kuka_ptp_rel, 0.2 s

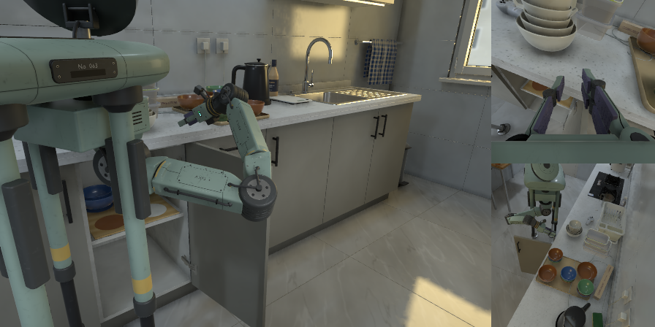R joints 80 76 -57 127 -51 68 -40, 596 53 883, 20 87 -44, 97 -13 18, 30. Torso joints 434. Base. Camera -393 -631 1150, 86 39 -34, 42 -91 2

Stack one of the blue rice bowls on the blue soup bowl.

PTP_REL {A1 -4.41, A2 7.02, A3 0.24, A4 -3.82, A5 -4.11, A6 -4.05, A7 5.50}
